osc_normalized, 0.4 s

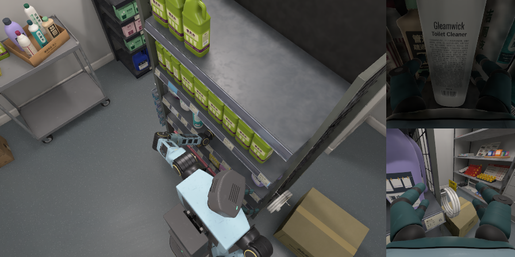R 290 -56 106, 86 -51 0, -51 -86 1, 90, tips 19 -53 131, 19 53 131, -19 53 131, -19 -53 131. L 539 409 95, 100 0 0, 0 -100 0, 89, tips 19 53 131, 19 -53 131, -19 -53 131, -19 52 131. Base. Camera -169 -183 1655, 28 39 -88, 78 -62 -3

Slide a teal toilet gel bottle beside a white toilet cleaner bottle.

[-0.002, 0.000, 0.001, 0.000, 0.000, 0.000, -0.60, 0.000, 0.000, 0.000, 0.000, 0.000, 0.000, 0.000, 0.000, 0.000, 0.000, 0.000, 0.000, -0.358, -0.151, 0.002, -0.002, 0.003, -0.035, -0.46, 0.000, -0.030, 0.006, 0.000, 0.035, 0.006, 0.000, 0.036, 0.006, 0.000, -0.038, 0.006, 0.000, 0.000, 0.000]
